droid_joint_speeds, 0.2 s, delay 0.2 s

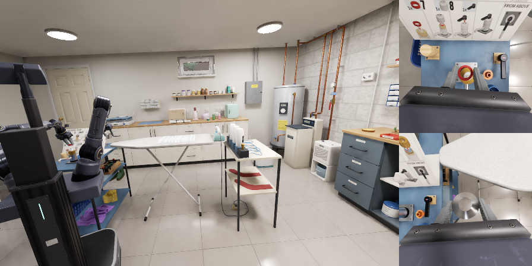R joints 23 1 30 112 136 -47 46, 460 -281 235, 49 -17 -86, -33 -94 0, 57. L joints 17 54 66 82 107 -71 29, 588 54 175, 36 -18 -92, -44 -90 0, 34. Torso joints 458. Base. Camera -1174 -454 543, 88 -41 -23, -43 -90 -5

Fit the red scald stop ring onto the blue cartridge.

[0.00, 0.00, 0.00, 0.00, 0.00, 0.00, 0.00, 0.53, 0.00, -0.01, -0.03, 0.08, -0.04, 0.04, 0.11, 0.73, 0.000, 0.000, 0.000, 0.00]
